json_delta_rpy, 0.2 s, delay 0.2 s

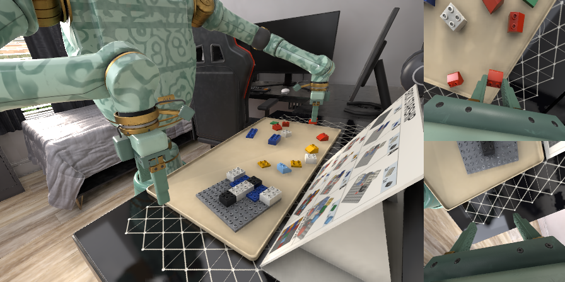R 401 -199 136, -1 0 -100, 99 -10 -1, 80. L 388 569 60, 0 0 -100, -36 93 0, 30. Base. Camera 730 -321 372, -69 59 -42, 67 74 -7

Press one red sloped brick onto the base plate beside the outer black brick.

{"left": {"position": {"x": 3.8, "y": -44.8, "z": 8.1}, "rotation": {"roll": -0.1, "pitch": 0.3, "yaw": 4.7}, "grip": 0.19}}
